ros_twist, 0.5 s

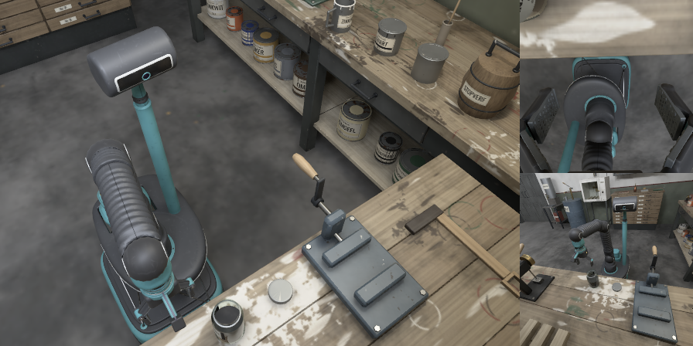R 488 -47 77, 1 0 -100, 1 -100 0, 96. Camera 877 -62 990, -51 35 -79, 56 83 0

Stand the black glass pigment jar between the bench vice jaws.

twist: {linear: {x: 0.027, y: 0.042, z: 0.027}, angular: {x: 0.04, y: -0.47, z: 0.26}}
gripper: {position: 0.096}
